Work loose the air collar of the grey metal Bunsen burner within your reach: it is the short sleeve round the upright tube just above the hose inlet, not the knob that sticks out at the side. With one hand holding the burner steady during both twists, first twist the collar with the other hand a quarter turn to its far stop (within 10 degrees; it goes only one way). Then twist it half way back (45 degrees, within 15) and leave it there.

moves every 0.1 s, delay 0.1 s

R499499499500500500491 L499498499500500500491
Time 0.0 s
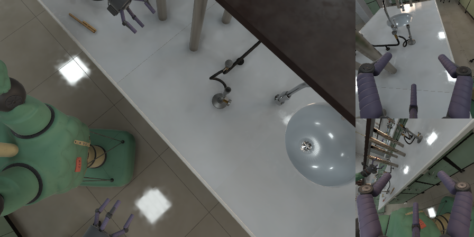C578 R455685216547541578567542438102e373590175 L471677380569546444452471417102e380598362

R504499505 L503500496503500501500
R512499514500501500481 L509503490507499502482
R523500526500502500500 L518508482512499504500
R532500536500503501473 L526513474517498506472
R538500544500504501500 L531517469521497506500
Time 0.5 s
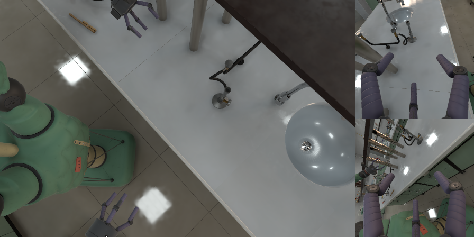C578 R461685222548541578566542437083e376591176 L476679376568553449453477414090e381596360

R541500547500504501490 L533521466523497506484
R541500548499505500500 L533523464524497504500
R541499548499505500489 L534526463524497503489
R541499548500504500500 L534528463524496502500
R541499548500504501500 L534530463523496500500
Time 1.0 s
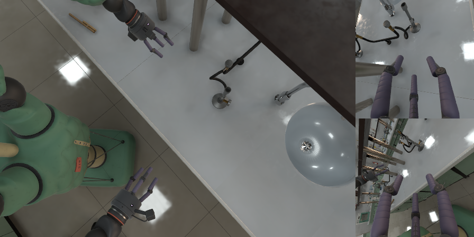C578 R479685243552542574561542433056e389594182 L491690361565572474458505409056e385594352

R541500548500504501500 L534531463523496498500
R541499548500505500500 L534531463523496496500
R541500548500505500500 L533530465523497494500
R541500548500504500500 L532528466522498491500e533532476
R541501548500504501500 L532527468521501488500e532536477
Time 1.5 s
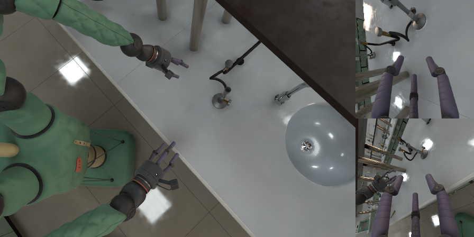C578 R498686264555543571557543430056e404599194 L506704346568573503464538415056e399599345

R541501548500505501500 L532525469519504486500
R541502548499505500500 L532524471516508484500
R541502547499505500500 L531522473514510483500
R542503547500505500500 L530520475511512482500
R542505547500505501500 L529518477510512482500
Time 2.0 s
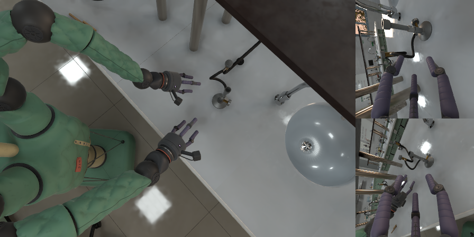C578 R517688286559545567552543426056e418607209 L521716333583554513468565431056e412615337

R542507546500505501500 L528515481508513481500
R542508545500505500500 L527513484508513481500
R541510543500505500500 L525510487507513481500
R538511539500506500500 L523507490506512482500
R532512531500505500500 L519504493504510485500
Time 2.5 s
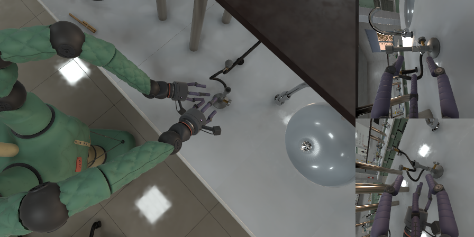C578 R536692306562546563546544423056e430620227 L534722326596528501477581446056e422633336

R525511524500505500500 L514502495503508488500
R517507515 L509500497503506492500
R509502507
L500498499501501498500
L499498500500500499500
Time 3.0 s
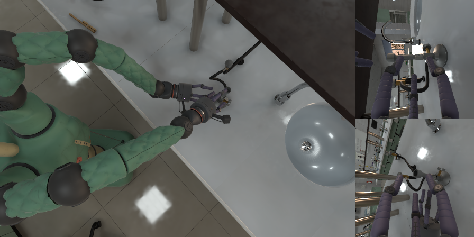C578 R545697315565547560541544420056e437630237 L539724324599515492483586451056e427644337

hold
hold
hold
hold
R496498498 L498496499
R495498497
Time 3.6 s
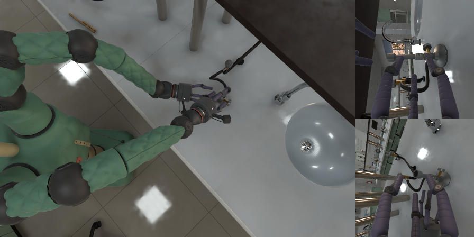C578 R545697315565547560541544420056e437630237 L539724324599514492484586451056e427644337

hold
R497497498
hold
hold
R504504506 L509501498
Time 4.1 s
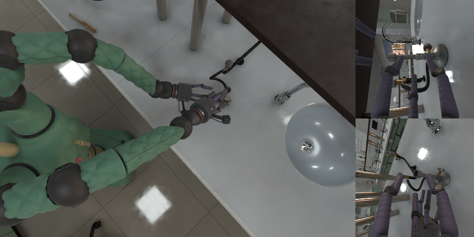C578 R545696315565547560541544420056e437630237 L539723324599514492484586451056e427644337

R510510514 L520504497
R516515519 L528506496
R519515520 L530506497
R520513519501500500500 L530503497
R518512517 L528501496
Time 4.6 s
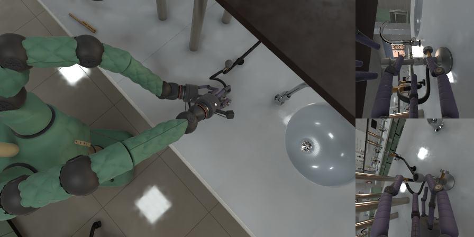C578 R550701321565547560542544420056e440640243 L548726323599514492484586451056e431649335

R511509510 L519500497
R505503503500501500500
hold
R497497498500501500464
hold
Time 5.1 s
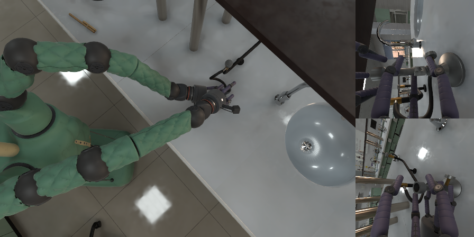C578 R556705326565547560541544420056e441654249 L556726323599514492484586451056e435654333

hold
hold
hold
hold
hold
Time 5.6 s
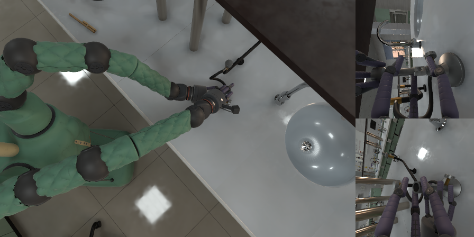C578 R556705326565547559540544420031e441654249 L556727323599514492484586451056e435654333

R497500498
R496501498
hold
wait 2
L499498499500500500468
hold
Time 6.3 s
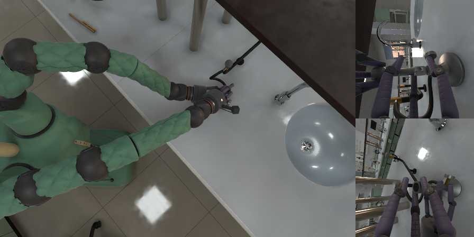C578 R556705326565547559540545420031e441654249 L556727323599514492484586451056e435654333

hold
hold
hold
hold
hold
hold
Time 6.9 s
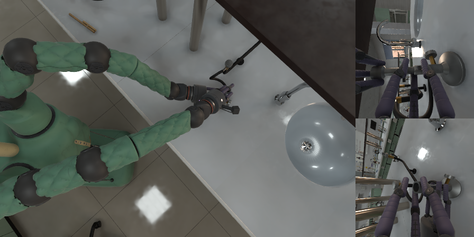C578 R556705325565547559540545420031e441654249 L556727323599514492484585451031e435654333

L499498497501499500500
L500497497501495500490
L501497498501489500500
R496501499 L502497498501484500500
L502497498501480500500
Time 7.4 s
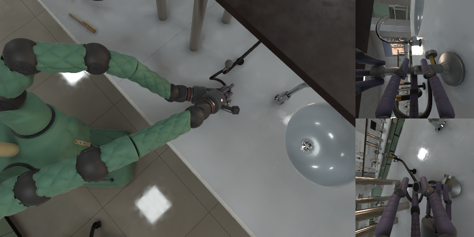C578 R556705325565547559540545420031e441654249 L556727323599514498487585449030e435654331

L502497499501478500500
L502497499502477500500
L501497500502477500500
L501498500502477501500
L501498500502477501500
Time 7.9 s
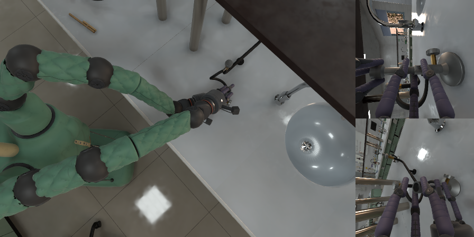C578 R556705325566547559540544420031e441653249 L556726323594514531505585447030e438656319

L501498500502477501500
L501498500502477501500
L501498500502477501500
L501498500502477501500
L501498500502478501500
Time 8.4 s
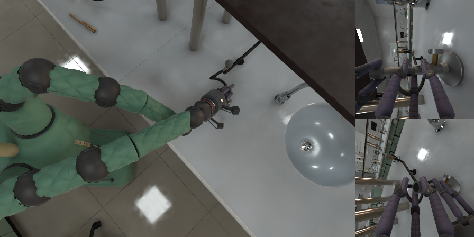C578 R556705325566547559540545420031e441654249 L557726324577514563523585452029e443664306

L500498500501481502500
L500498500501486502514
L500498500501492502500
hold
hold
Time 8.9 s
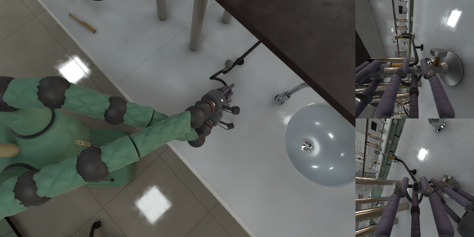C578 R556705325566547559540545420031e441654249 L557726324557514581535585460029e446678295

R495502500500499500500
hold
hold
R496502498 L498497499501505500500
L498497499501510500500
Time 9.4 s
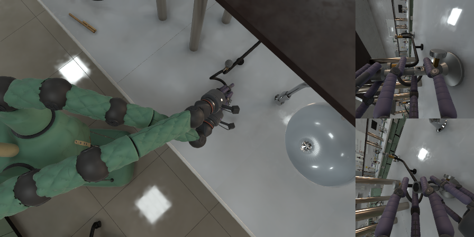C578 R556705326566547559541544420031e441654249 L558727324556514581534586461044e446679294

L497497499500516500500
L497498498500519500500
L498498498500520500500
L498498498500521500500
L498498498500521500500
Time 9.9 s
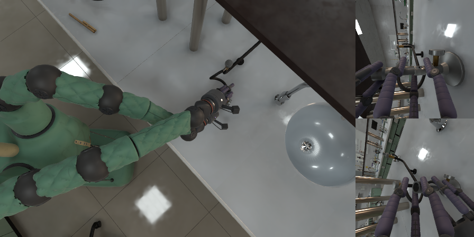C578 R556705326565546560541544420031e441654249 L557726324573514567525586455044e444667303

L498498498499521500500
L498499498500521500500
L498498498500521500500
L497499498500518500500
L498498499500514500500
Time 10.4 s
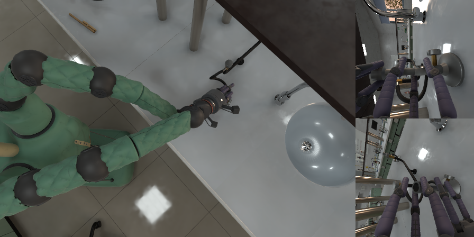C578 R556705326565546560541544420031e441654249 L557726323590514541510586449044e439658315

L498499499500509500500
L499498499
hold
L499497499500500500480
hold
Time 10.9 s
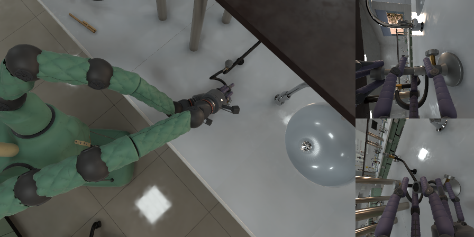C578 R556705326565546560541544420031e441654249 L557727323595514528503586448044e437656320

hold
hold
hold
hold
hold
hold
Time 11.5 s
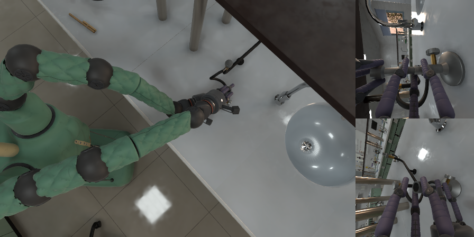C578 R556705325566547559541544420031e441654249 L556727323595514528503585448030e437656320

L500497498501500500500
L500497499501496500490
L501497499501490500500
L501497499501485500500
L501497499502481500500
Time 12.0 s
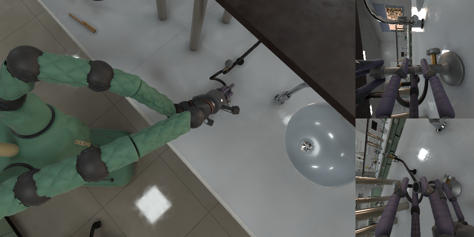C578 R556705325566546559541544420031e441654249 L557727323592515535507585448030e438657318

L501497500502480500500
L501497500502479500500
L501497500501480500500
L501497501501480500500
L501497501501480501500
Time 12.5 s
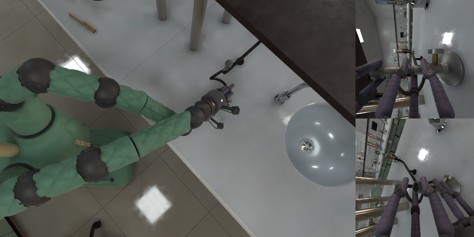C578 R556705325566546559541544420031e441654249 L557727324577514562523585452030e442664307

L501497501502480501500
L500497500502482501500
L499498500502486501500
L498498499502491501500
L498498499
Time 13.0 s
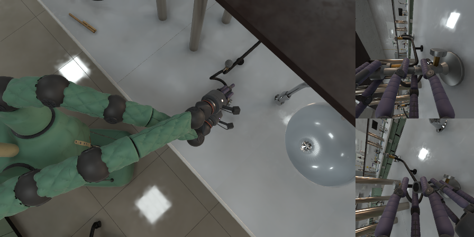C578 R556705325565546560542544421031e441655249 L558726324558515580535585459030e446677296

hold
hold
hold
L498498498502505502500
L498498498502510502500
L498498498502516502500
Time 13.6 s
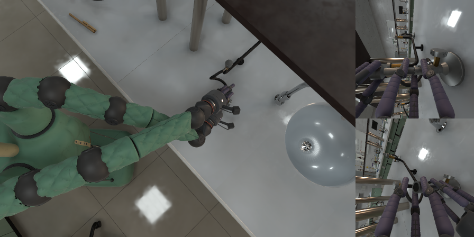C578 R557705325565546560541544421031e441654249 L558726324559514580535585459030e446678295

L498497497502519502500
L498497497502521502500
L498497497502521502500
L498497497502521502500
L499497497502521502500
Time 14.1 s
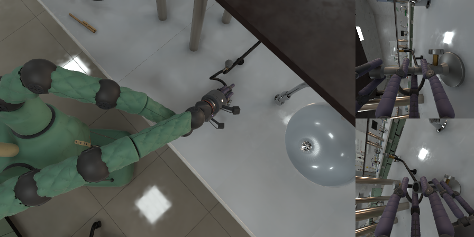C578 R556705325565546560541544420031e441654249 L557727324580513559522585451029e442665306

L499497497502521502500
L499497497502521501500
L498497497502521501500
L498497497503521501500
L498497498503518502500
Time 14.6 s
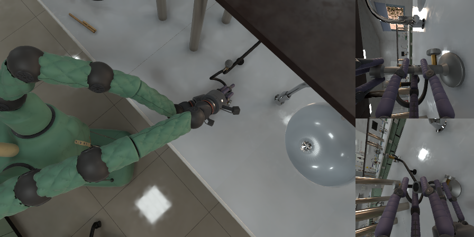C578 R557705325566546560541544420031e441654249 L557727323594513530505584446029e437658318

L498497498503514502527
L498498498503509501500
hold
hold
hold
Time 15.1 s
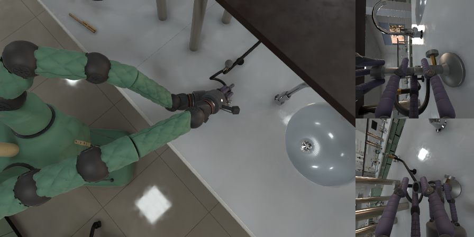C578 R556705325566547559541544420031e441654249 L556726323598513514496585448039e435656325

hold
hold
hold
R496501499500500501525
hold
hold
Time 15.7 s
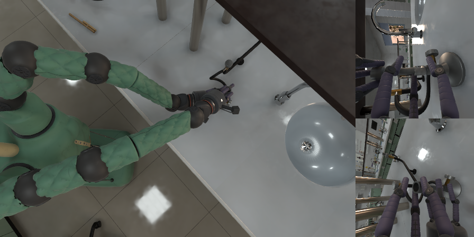C578 R556705325566547559541544420031e441654249 L556727323598514515495586449057e435656325

hold
hold
hold
hold
hold
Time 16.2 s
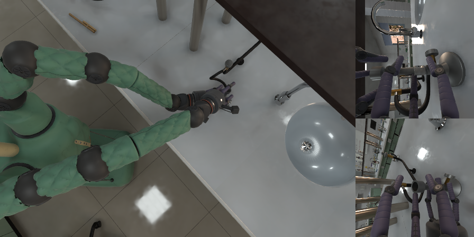C578 R556706326565547559541544420056e441654249 L556727323598514515495586449057e435656325

R493494494 L492496498
R485487488 L479494496
R478480481 L468491494
R474478477 L464489494
R473481476 L465489494
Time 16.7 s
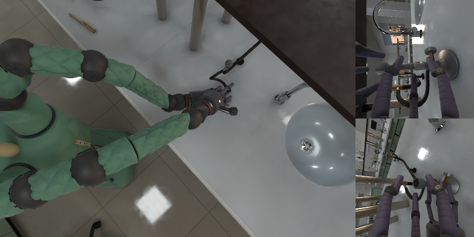C578 R553703323565547559541544420056e440645245 L551726322598514515495586449057e432652325

R474484476 L466489494
R473483475 L464488494
R470481474e488462476 L461485493
R468479473500499500500 L459483493
R468480473 L460482493
